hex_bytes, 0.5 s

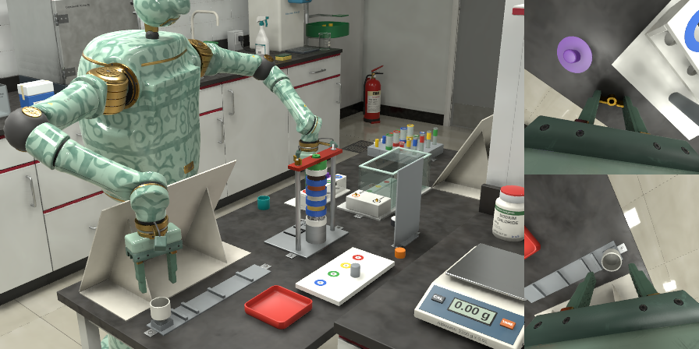R -246 679 1172, 0 100 1, -83 0 -56, 59. L 143 782 2011, 0 100 0, -20 0 -98, 39. Base. Camera 794, -1 35 94, 100 3 0

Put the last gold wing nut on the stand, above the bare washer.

8008008008008008007597D188B49080180A9CEFFF800800800
